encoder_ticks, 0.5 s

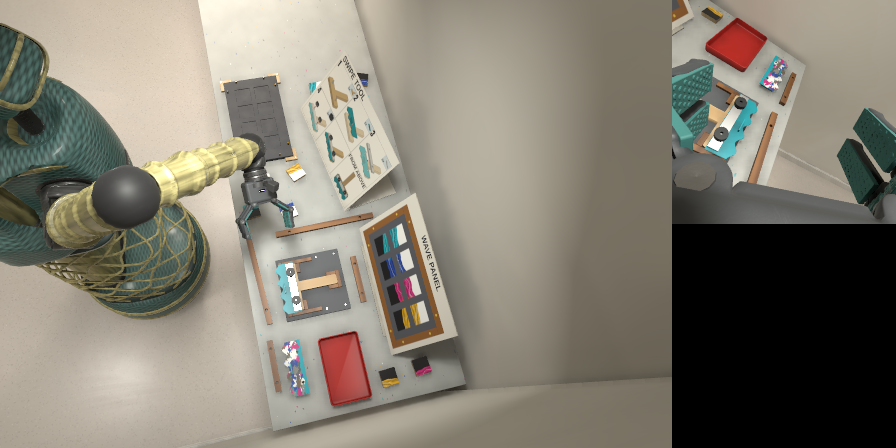R joints 153 19 23 128 -81 -95 -40, 567 -348 273, 3 -90 -44, -97 -14 22, 112. Torso joints 598. Base. Camera 552 -789 1601, 14 30 -94, 97 -24 7
3789,2263,2311,3508,1130,962,1588,112,598,0,0,2048

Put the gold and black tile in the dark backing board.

3757,2339,2235,3439,1042,1020,1551,70,598,0,0,2048
